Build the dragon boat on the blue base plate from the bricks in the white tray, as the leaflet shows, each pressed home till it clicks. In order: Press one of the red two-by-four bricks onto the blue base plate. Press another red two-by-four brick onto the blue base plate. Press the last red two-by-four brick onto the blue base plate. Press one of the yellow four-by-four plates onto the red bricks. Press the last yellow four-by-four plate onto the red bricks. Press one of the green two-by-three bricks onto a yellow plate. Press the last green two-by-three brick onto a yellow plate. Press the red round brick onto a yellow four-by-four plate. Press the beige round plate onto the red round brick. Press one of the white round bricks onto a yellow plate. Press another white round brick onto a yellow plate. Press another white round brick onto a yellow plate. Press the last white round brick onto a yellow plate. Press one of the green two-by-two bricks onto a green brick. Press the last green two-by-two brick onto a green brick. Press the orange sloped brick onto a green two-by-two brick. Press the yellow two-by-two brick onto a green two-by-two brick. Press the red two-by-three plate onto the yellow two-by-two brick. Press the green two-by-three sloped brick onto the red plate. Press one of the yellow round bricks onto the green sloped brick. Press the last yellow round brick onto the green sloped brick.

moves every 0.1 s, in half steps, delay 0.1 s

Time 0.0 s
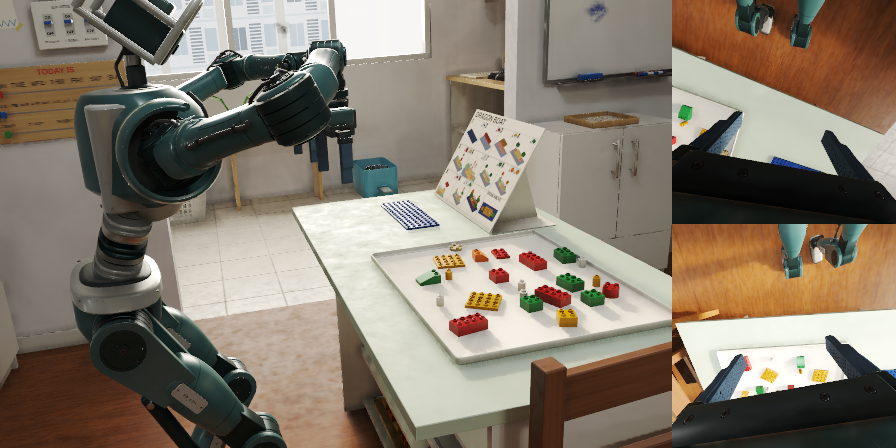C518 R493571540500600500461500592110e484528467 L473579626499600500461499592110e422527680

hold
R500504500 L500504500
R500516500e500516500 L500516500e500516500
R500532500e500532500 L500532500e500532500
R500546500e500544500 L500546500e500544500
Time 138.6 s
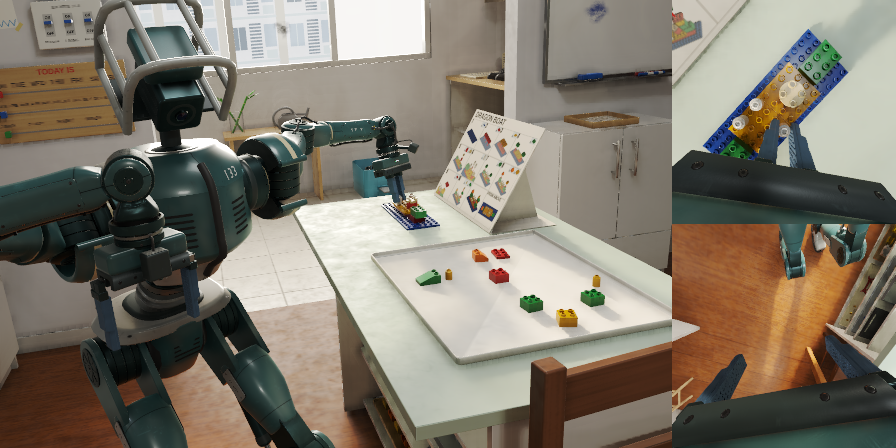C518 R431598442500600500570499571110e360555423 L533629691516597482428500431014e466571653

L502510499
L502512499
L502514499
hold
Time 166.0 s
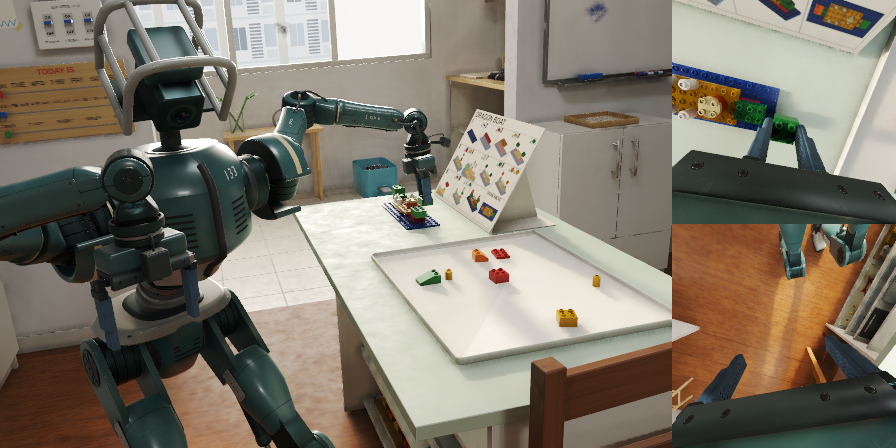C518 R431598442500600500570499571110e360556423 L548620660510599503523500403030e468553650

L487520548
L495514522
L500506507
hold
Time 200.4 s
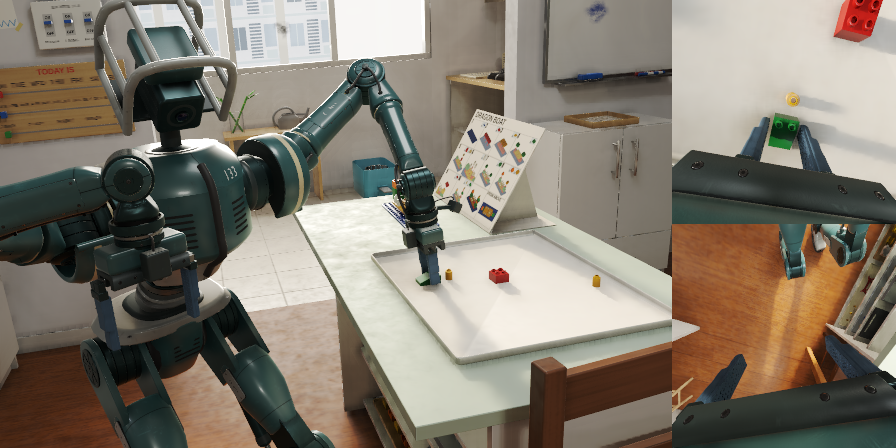C518 R431598442500600500570499571110e360556423 L541638567511599504523501403040e513534617

hold
hold
hold
hold
L499476503
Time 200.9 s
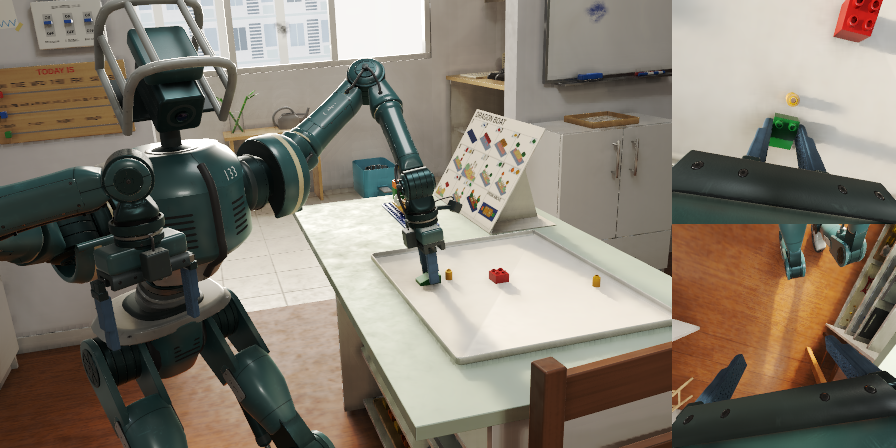C518 R431598442500600500570499571110e360556423 L541638567511599504523501403031e513534617

L498452513500494500500
L500436542499482498500
L504438575500468500500
L506442602500456500500e408470542
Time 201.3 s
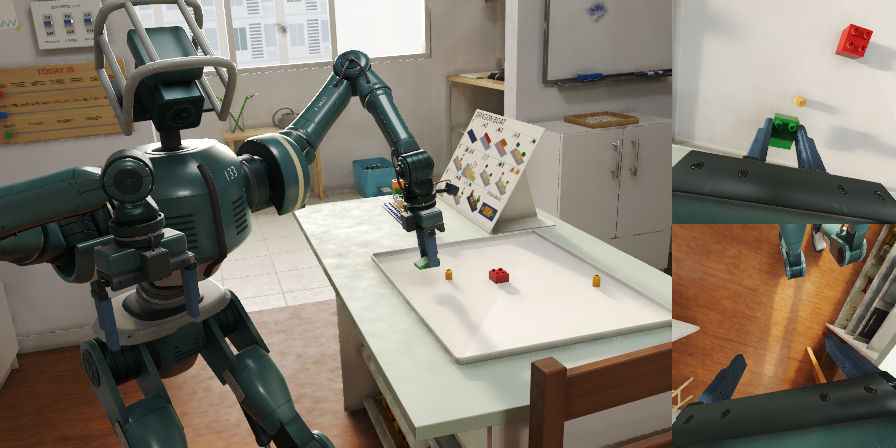C518 R431598442500600500570499571110e360556423 L541628573512599505532501405031e505530620

L507450618500450500500e408502561
L505460626501448502500e414522567
L504468629501446502500e424530556
L503472632503444501500e431530545
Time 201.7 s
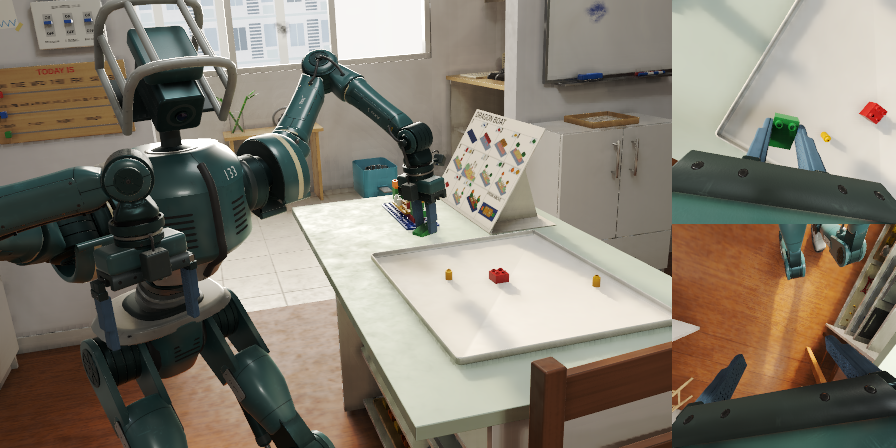C518 R431598442500600500570499571110e360556423 L542618597509599507563500422031e486528632

L504474633503444501500e441532538
L504476633503444501500e454526528
L505480631503444501500e468512513
L505484631503444501500
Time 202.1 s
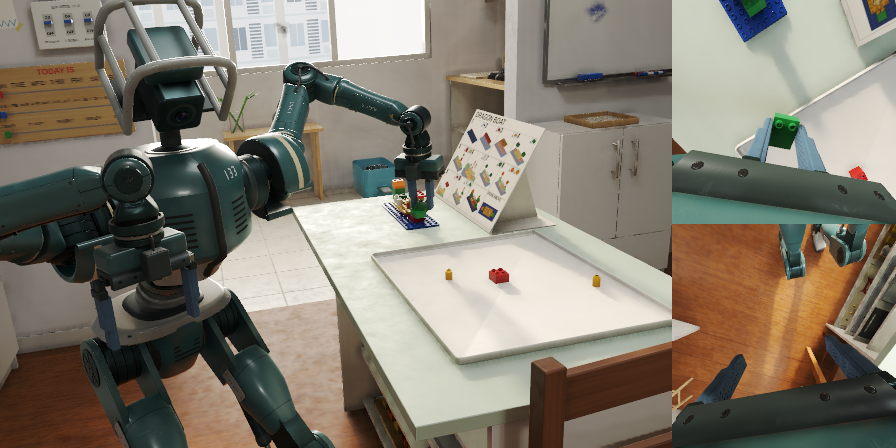C518 R431598442501600500570499571110e360556423 L543613624505599510589500454031e473535641

L504486633503444501500
L504490633503446501500
L505492631503446501500
L504498617503450501500
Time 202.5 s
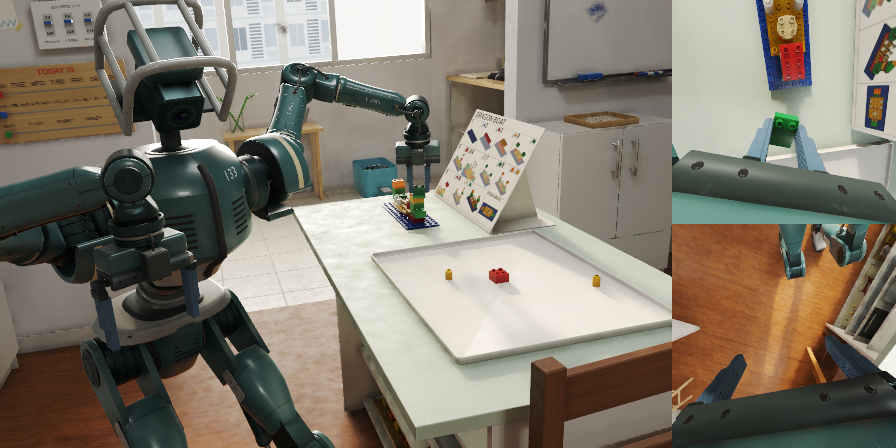C518 R431598442500600500570499571110e360556423 L543610652500599512600501492030e471535641

L504504603502456499500
L503514573502468499500e521524511
L501518544500482500500
L502514518501492502500
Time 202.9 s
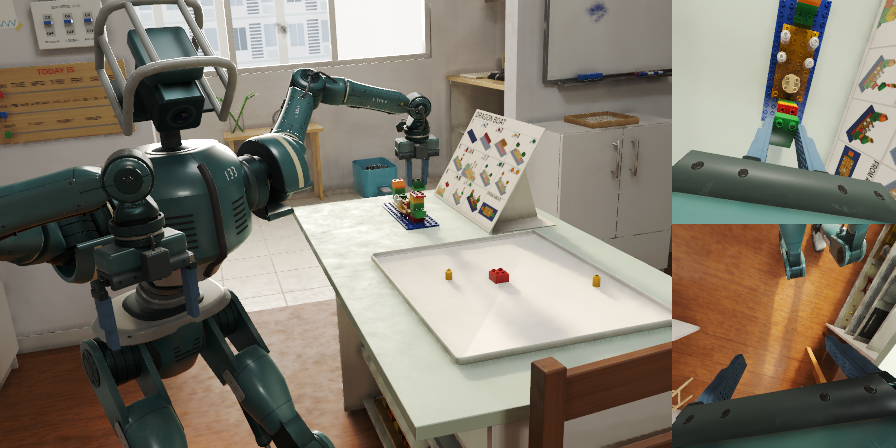C518 R431598442501600500570499571110e360556423 L544612670497599512598501520030e475539643

L501506506
hold
hold
L501504497
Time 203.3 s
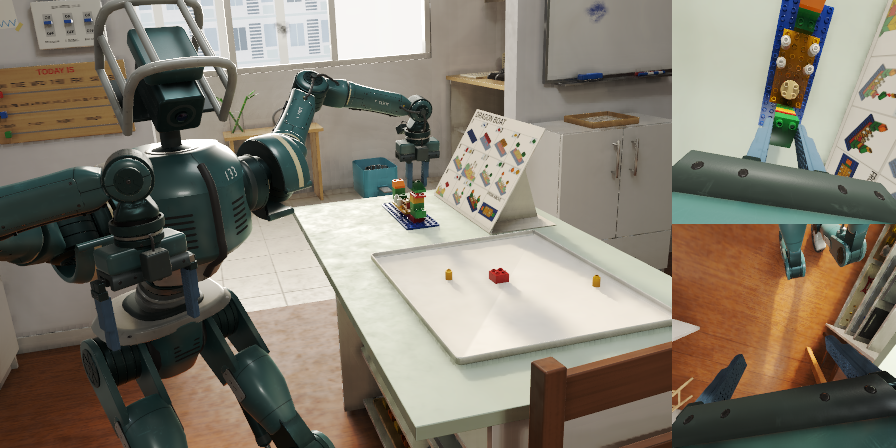C518 R431598442500600500570499571110e360556423 L544613672496599512597502522030e477541643

L500510496499502498500
L499510498
hold
L500504500
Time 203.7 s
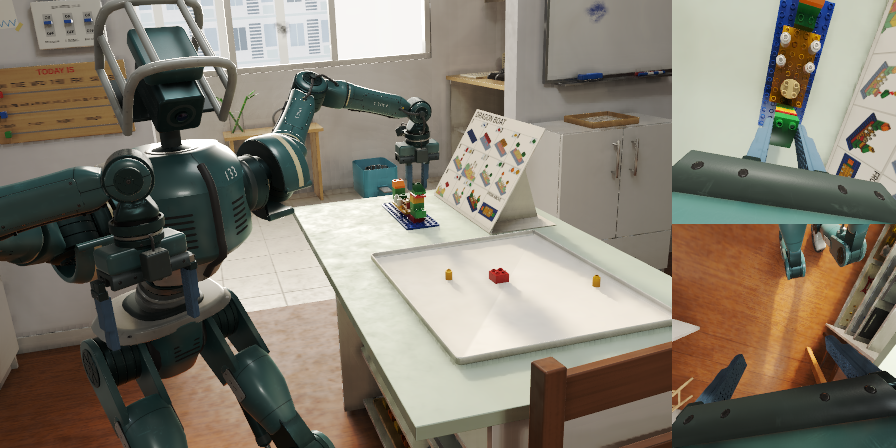C518 R431598442500600500570499571110e360556423 L544614672497599512598501522030e476541644

hold
L500504500
L500506500
hold
L500510500
L500520500
L500528500
L500526500
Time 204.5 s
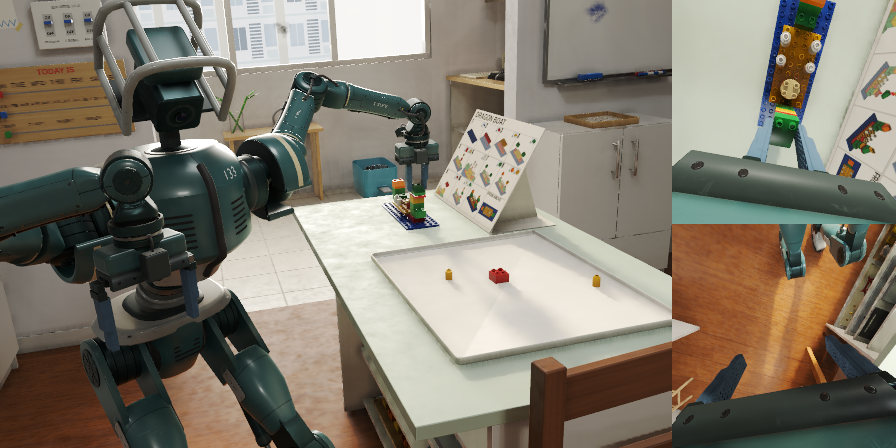C518 R431598442501600500570499571110e360556423 L544615672497599512598500522030e476541644

hold
hold
L500512500
L500502500498500501510
L499500498498500501506
